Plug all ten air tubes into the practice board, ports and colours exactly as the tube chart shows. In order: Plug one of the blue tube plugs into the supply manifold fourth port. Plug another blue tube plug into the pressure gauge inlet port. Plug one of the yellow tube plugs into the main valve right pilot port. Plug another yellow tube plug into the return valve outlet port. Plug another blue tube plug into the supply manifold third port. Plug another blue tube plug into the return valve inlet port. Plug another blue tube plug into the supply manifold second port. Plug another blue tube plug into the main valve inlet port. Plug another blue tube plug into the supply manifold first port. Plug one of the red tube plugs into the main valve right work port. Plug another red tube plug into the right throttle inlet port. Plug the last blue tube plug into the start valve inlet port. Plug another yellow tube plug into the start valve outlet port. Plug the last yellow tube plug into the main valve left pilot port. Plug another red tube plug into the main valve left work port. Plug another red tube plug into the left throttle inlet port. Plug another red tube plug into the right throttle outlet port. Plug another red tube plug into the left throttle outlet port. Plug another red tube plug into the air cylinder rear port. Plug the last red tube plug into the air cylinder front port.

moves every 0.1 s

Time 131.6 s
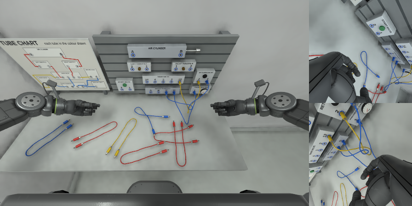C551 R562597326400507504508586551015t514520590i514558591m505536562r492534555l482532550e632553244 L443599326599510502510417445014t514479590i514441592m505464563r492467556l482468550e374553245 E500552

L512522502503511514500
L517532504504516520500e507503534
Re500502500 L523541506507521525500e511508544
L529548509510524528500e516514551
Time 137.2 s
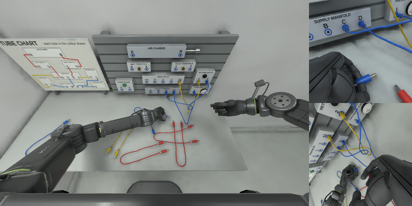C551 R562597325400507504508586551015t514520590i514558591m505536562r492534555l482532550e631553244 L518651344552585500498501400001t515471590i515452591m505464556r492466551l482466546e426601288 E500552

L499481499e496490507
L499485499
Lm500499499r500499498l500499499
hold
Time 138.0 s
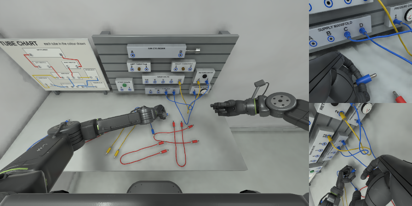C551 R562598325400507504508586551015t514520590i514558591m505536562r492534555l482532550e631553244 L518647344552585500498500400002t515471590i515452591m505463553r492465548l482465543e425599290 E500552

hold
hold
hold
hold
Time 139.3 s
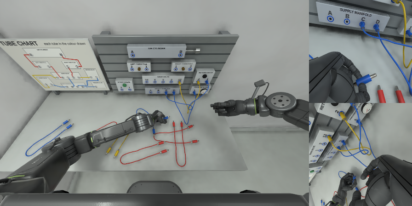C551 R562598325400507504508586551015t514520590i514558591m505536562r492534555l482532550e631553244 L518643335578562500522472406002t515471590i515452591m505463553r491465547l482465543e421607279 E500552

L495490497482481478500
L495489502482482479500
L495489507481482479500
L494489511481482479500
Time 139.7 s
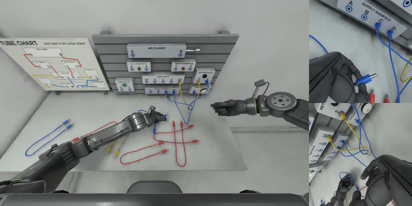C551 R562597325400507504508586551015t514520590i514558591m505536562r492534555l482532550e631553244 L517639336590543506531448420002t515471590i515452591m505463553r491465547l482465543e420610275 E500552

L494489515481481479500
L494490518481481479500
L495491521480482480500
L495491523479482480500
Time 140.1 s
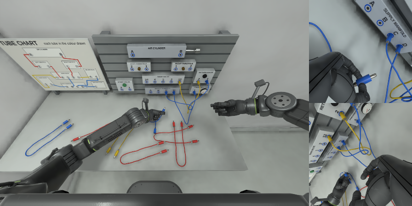C551 R562597325400507504508586551015t514520590i514558591m505536562r492534555l482532550e631553244 L515635342595524518530425441002t515471590i515452591m505463553r491465547l482465543e422612273 E500552

L495492526479482480500e511501505
L494494528479482481500
L495495529479482481500
L495497530479482481500
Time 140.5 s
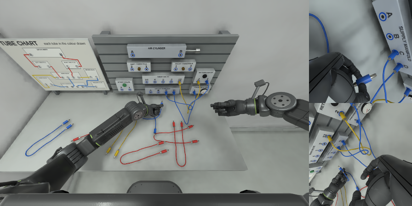C551 R562597325400507504508586551015t514520590i514558591m505536562r492534555l482532550e631553244 L514633352594509533521408466002t515471590i515452591m505463553r491465547l482465543e426612274 E500552

L496499531478483481500
L496502531478483482500
L497504531479484484500
L497509533484488488500
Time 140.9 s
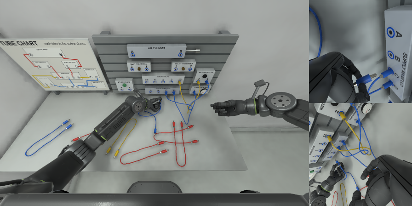C551 R562598325400507504508586551015t514520590i514558591m505536562r492534555l482532550e631553244 L513634363587501549506400492001t515471590i515452591m505463553r491465547l482465543e432613277 E500552

L497512533489492492500
L497511524
L498506513498497498500
hold
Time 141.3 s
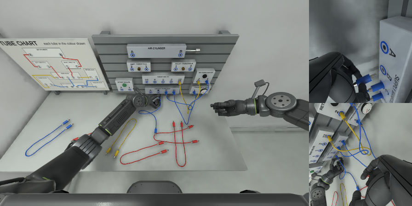C551 R562598325400507504508586551015t514520590i514558591m505536562r492534555l482532550e631553244 L512637371585500553500400499001t515471590i515452591m505463553r491465547l482465543e437611281 E500552

L499500500500499500500
hold
hold
hold
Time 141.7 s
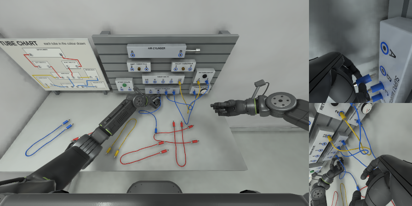C551 R562597325400507504508586551015t514520590i514558591m505536562r492534555l482532550e631553244 L512637371584500554500400500001t515471590i515452591m505463553r491465547l482465543e438611282 E500552

hold
hold
hold
hold
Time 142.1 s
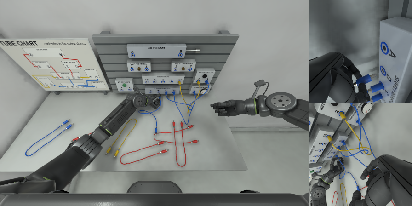C551 R562597325400507504508586551015t514520590i514558591m505536562r492534555l482532550e631553244 L512637371584500554501400499001t515471590i515452591m505463553r491465547l482465543e438611282 E500552

hold
hold
hold
hold
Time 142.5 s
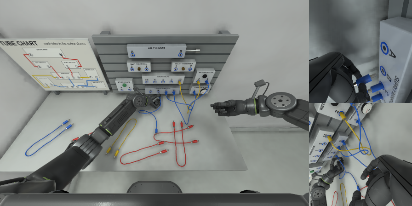C551 R562597325400507504508586551015t514520590i514558591m505536562r492534555l482532550e631553244 L512637371584500554501400499001t515471590i515452591m505463553r491465547l482465543e438611282 E500552

hold
L499499502498500500500
L499499505497501499500
L498499507497501499500
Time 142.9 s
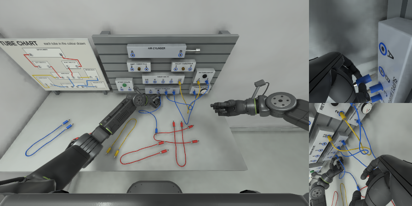C551 R562597325400507504508586551015t514520590i514558591m505536562r492534555l482532550e631553244 L512637372585501553500400501001t515471590i515452591m505463553r491465547l482465543e438610282 E500552

L498499506
L498499504499500500500
hold
hold
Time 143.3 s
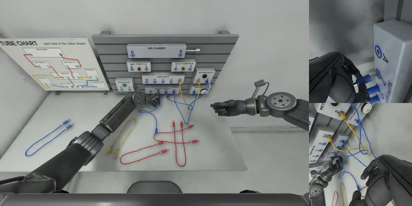C551 R562597325400507504508586551015t514520590i514558591m505536562r492534555l482532550e631553244 L512637374585502553500400503001t515471590i515452591m505463553r491465547l482465543e439609284 E500552

hold
L499499501
L499499503
L499499505
L498499504
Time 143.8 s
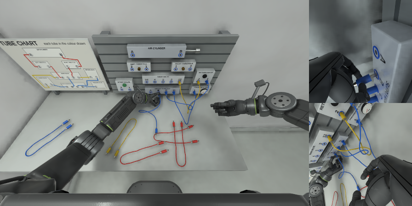C551 R562597325400507504508586551015t514520590i514558591m505536562r492534555l482532550e631553244 L512637375585502553500400503001t515471590i515452591m505463553r491465547l482465543e440609285 E500552

hold
L496499501
hold
L495499500
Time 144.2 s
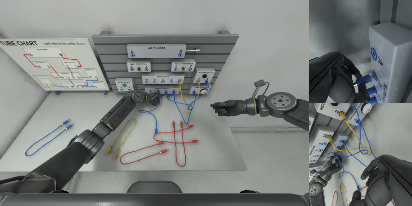C551 R562597325400507504508586551015t514520590i514558591m505536562r492534555l482532550e631553244 L511637375585502553500400503001t514471590i515452591m505463553r491465547l482465543e440608285 E500552

L496499500
hold
hold
hold
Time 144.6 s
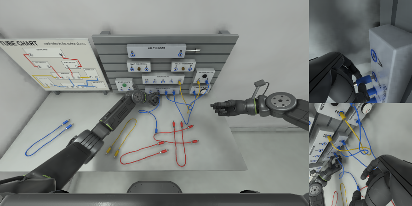C551 R562597325400507504508586551015t514520590i514558591m505536562r492534555l482532550e631553244 L510637375585502553500400503001t514471590i515452591m505463553r491465547l482465543e439608285 E500552

L498499500t503481489i504518488r500499500
L497499501i504519487
L497499502t503480488
L498499503
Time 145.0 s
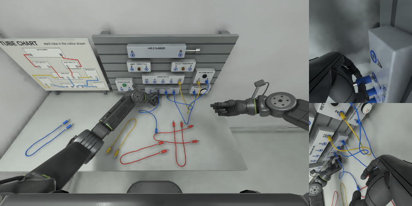C551 R562597325400507504508586551015t514520590i514558591m505536562r492534555l482532550e631553244 L510637376585502553500400503001t514471590i516452592m505463553r491464547l482465543e439608285 E500552

L498498505
L499498506
L498497506
L498497507
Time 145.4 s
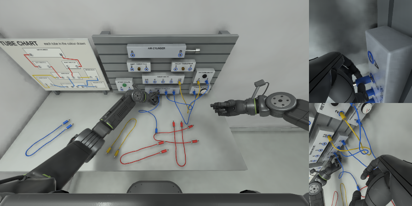C551 R562597326400507504508586551015t514520590i514558591m505536562r492534555l482532550e631553244 L510637377585502553500400503001t513471590i516452592m505463553r491464547l482465543e440608286 E500552

L498497508
L498498509
hold
hold
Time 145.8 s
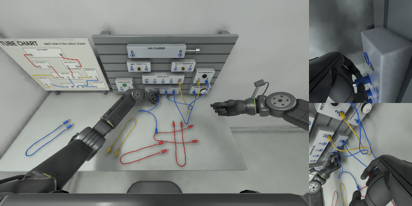C551 R562597326400507504508586551015t514520590i514558591m505536562r492534555l482532550e631553245 L510637379585502553500400503001t512470589i515452592m505463553r491464547l482465542e441607288 E500552

hold
hold
L498498501t505482490i504518488e496498502
L498498498t504486493i503515491m500499499
Lt504489495i503512493
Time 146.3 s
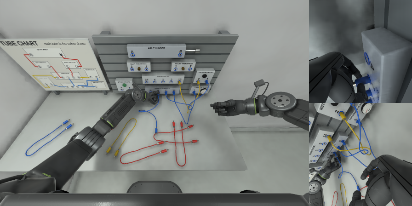C551 R562597326400507504508586551015t514520590i514558591m505536562r492534555l482532550e631553244 L510637378585502553500400503001t512471590i515452592m505462553r491464547l482465542e440606288 E500552

Lt503491496i502510495
Lt503492497i502509496
L499498499t502493497i501508496
Lt502494497i501508496
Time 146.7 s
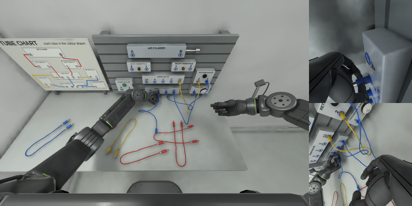C551 R562597325400507504508586551015t514520590i514558591m505536562r492534555l482532550e631553244 L510637378585502553500400503002t513471590i515451593m505462552r491464547l482465542e439607287 E500552

Lt502495498i501507497
R498500499501499500500 Lm500500501
R487506501507490497500 Lt501497499i501504498m500501502r500500501l500500501
R473514503515478492500 Lt501502500i500497499m500502506r500501504l501501504
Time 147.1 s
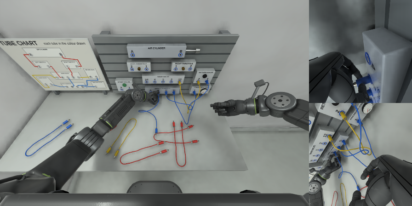C551 R561598325400507502507585553015t514520590i514558591m505536562r492534555l482532550e631553245 L510637378585502553500400503003t514472591i515451593m505462553r491464547l482465543e439607287 E500552

R459520505523468489500 Lt500507500i499492499m500500506r500501505l500501504
R451523506527463489500 L498499499t500508501i499491499m500500508r500502506l500502506
R447523505528461490500 L493499492t500506500m500500505
R445522504528461490500 L487499482t500502500i500497500r500501503l501501504
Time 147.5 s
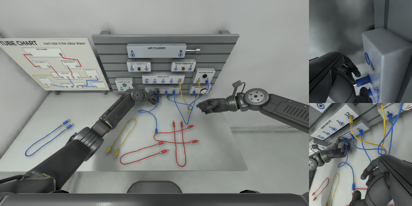C551 R548605326408522469492567573015t514520590i514558591m505536562r492534555l482532550e627561259 L509637377585502553500400503014t514479591i514442592m505463562r491466554l482468549e439607286 E500552

R444521503529460491500 L480499471l501500503
R444521504529460493500e467524554 L476497463
R445521504529460494500 L468494452500501499500l500499500
R447521505529460495500 L460489442l500500499
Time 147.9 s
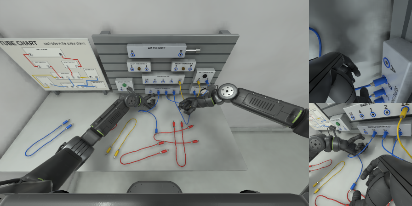C551 R531613327431544442461544581015t514520590i514558591m505536562r492534555l482532550e618569276 L502636367584502553500400503015t514479591i514441592m505463562r491466555l482467551e429611278 E500552

R450522504529460496500 L451481437500502498500
R452523504529460498500 L445473438500503498500l500500499e434490450
R456524503528459499500 L440465444500503497500e432478454
R459526502528459500500 L437460450499503497500
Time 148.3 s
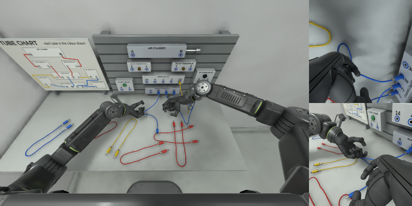C551 R517622328461565435427522565015t514520590i514558591m505536562r492534555l482532550e603576290 L486629348585501553499400503015t514479591i514441592m505463562r491466555l482467550e409610261 E500552

R464528502528458501500 L435456456499503497500
R468529502527458502500 L434453460
R474534502527458503500e453513520 L433450465500503498500
R480538502526459503500e455512516 L432449468500504498500
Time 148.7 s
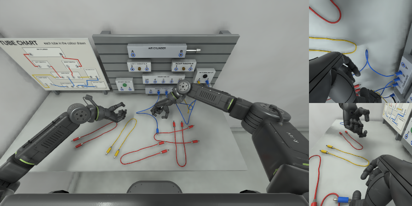C551 R507632330488583446404505529015t514520590i514558591m505536562r492534555l482532550e588582298 L465615334586499551497400505015t514479591i514441592m505463562r491466555l482467550e389595248 E500552

R488532501520468503500 L431449472500504497500e458430461
L433450474500504497500e471441460
R499508500 L451461481e485465469
L473476488e494484482
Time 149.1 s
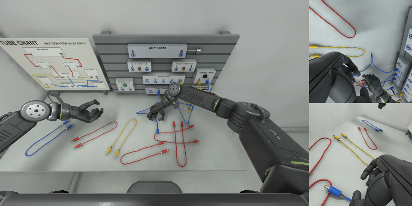C551 R504640331499591459400500502015t514520590i514558591m505536562r492534555l482532550e580584301 L443600326587498548494400506015t514479591i514441592m505463562r491466555l482467550e378575235 E500552

hold
hold
L499498499
hold
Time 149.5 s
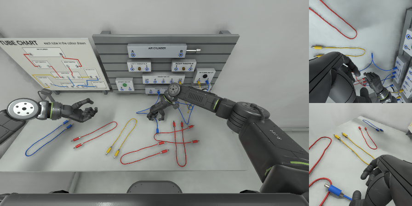C551 R504641331500591459400500501015t514520590i514558591m505536562r492534555l482532550e580584301 L441597325588497547494400505015t514479591i514441592m505463562r491466555l482467550e377574233 E500552

hold
hold
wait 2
R502499499 L502499500
hold
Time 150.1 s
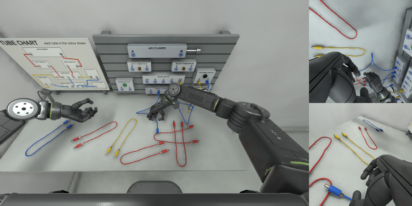C551 R504641331500591459400500501015t514520590i514558591m505536562r492534555l482532550e580584301 L441597325588497547494400505015t514479591i514441592m505463562r491466555l482467550e377574233 E500552

hold
R501500499
hold
L501499498
hold
R502501495t500502500i500499500
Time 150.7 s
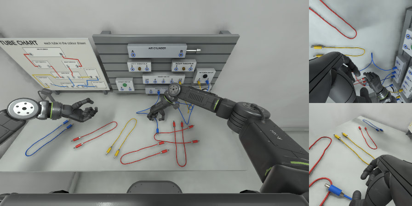C551 R504641331500591459400500501015t514520590i514558591m505536562r492534555l482532550e580584301 L441597325588497547494400505015t514479591i514441592m505463562r491466555l482467550e377574233 E500552

R503505487500499500500t500503499i500497499m500500499r500500499
R504511480500498500500t500501500i500499500m500501500r500499500
R504516477500497500500m500501500r500499500
R504520478t500502500i500498500m500500499r500500499l500501499
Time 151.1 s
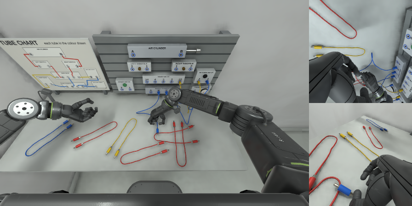C551 R505644325500591459400500499013t514522590i514557591m505537562r492533555l482532550e582586299 L441597325588497547494400505015t514479591i514441592m505463562r491466555l482467550e377574233 E500552

R503523482500498500500t500501500i500500501m500499500r500501500l500500501
R502523488t500502500i500498500l501500500
R501520493t500500501i500499500m500500501r500500501l501500501
R501515496t500501500i500498499
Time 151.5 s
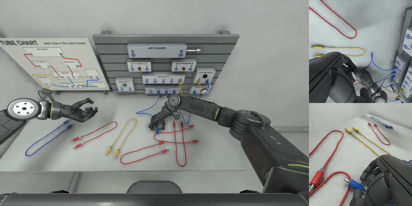C551 R506651322501591459400500498010t514523591i514555591m505536562r492534555l482533550e582590296 L441597325588497547494400505015t514479591i514441592m505463562r491466555l482467550e377574233 E500552

Rt501500500i500500501
Ri500500501
hold
hold
Rt500504500i501496500
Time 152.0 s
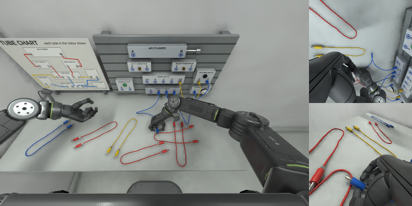C551 R506653321501591459400500498009t515524590i515555592m505536562r492534556l483533550e582591296 L441597325588497547494400505015t514479591i514441592m505463562r491466555l482467550e377574233 E500552

Rt500505500i501495500
Ri500495500
Ri500495500
R501499499t499498499i500499499
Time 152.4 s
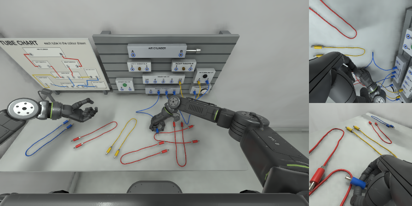C551 R506653321501591459400500498003t515527591i515550592m505537562r492534556l483533550e582591296 L441597325588497547494400505015t514479591i514441592m505463562r491466555l482467550e377574233 E500552

R501495500t500504497i501494496m500500498r500500498l500500499
R501489500t501510494i502489493m500500497l500500498
R500482499t501508497i501493497r500500497e504490504
R500480498t501505499i501496499m500500497l501500498e505489504
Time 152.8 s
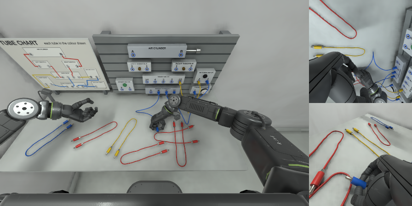C551 R506650321501591460400500498002t515528589i515548590m505537559r492534553l482533548e583590296 L441597325588497547494400505015t514479591i514441592m505463562r491466555l482467550e377574233 E500552

Rr500500498l501500498
R500492499i501495498m500500497r500500498
Rt501506498i501493498r500500498l500500498
hold
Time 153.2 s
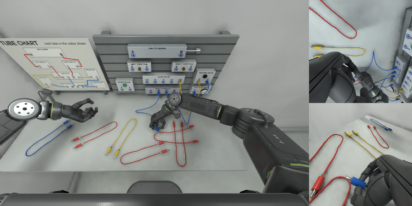C551 R506647321501591459400500498002t515528590i516548592m505537556r492534551l483533546e584588297 L441598325588497547494400505015t514479591i514441592m505463562r491466555l482467550e377574233 E500552

R501499499t500507497i501493497m500500498r500500498l500500498
hold
R501495500496508498500
R502489501491518496500t501507497m500501498r500501498l500501499
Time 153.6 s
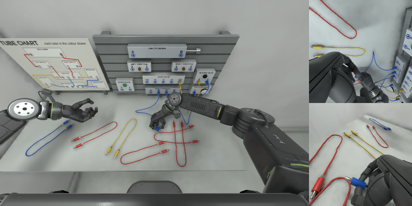C551 R506646321500591458400501502002t514528590i516548592m505537554r492533549l482533544e584588297 L441598325588497547494400505015t514479591i514441592m505463562r491466555l482467550e377574233 E500552

R502485502486526495500
R503483504484530495500i501493496
R503483505483532496500t502509496i502491495r500501499l500501499
R503484507483532496500t502511495i502490494e516491496
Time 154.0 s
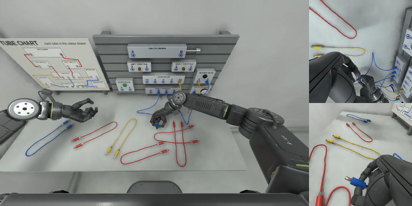C551 R506641322489582444406510533002t515528590i517548592m505538553r492535547l482534543e589586296 L441597325588497547494400505015t514479591i514441592m505463562r491466555l482467550e377574233 E500552

R503484507482532497500t502512495i502489493e515491497
R504485508481531498500t502513494i502487492r499501500
R504486510481531499500t502514493i503486491
R504486511480531500500
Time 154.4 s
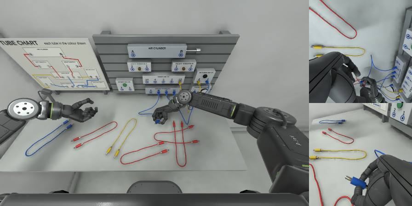C551 R506636325470570435423523560001t515529590i515547592m505538553r491536547l482535543e593583294 L441597325588497547494400505015t514479591i514441592m505463562r491466555l482467550e377574233 E500552

R505486512480531500500
R505486513480531501500
R505487514480530502500
R505488514479530503500t502513494i503487492r500501499e510493496
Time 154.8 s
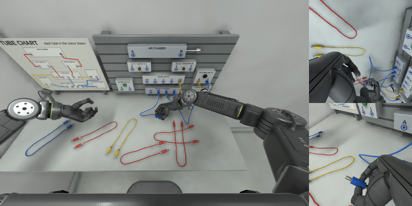C551 R507631330447555435447538576001t515529590i515547592m505538553r491536547l482535543e598581293 L441597325588497547494400505015t514479591i514441592m505463562r491466555l482467550e377574233 E500552

R505489515479530503500t502511495i503489493
R505489516479530504500t501510496i502490494
R505489517478529505500t501507497i502492495
R505489517478529506500t501506498i502493496
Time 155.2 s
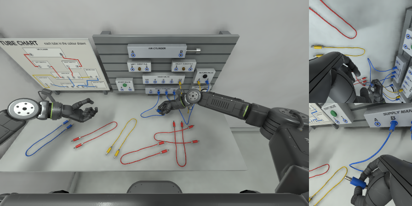C551 R507627335425537446471555578002t515528590i516548592m505538553r491536547l482535543e601579291 L441597325588497547494400505015t514479591i514441592m505463562r491466555l482467550e377574233 E500552

R504490518478528507500t501508497i501491495
R504491518478528508500t501510496i501490494
R504491518477527509500t502512495i502489493
R504491518477527509500t502513493i503488492
